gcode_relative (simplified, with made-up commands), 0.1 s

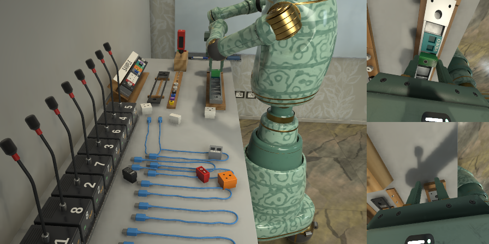R 383 -378 911, 0 0 -100, -99 -15 0, 34. L 339 -181 889, 0 -1 -100, -99 -16 0, 44. Base. Camera 130 1512 1474, 19 -86 -47, -97 -22 1

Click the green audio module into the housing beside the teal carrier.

T2 G91 G1 X-0.3 Y0.3 Z-4.1 A-0.1 B-0.2 C0.0 S33.8
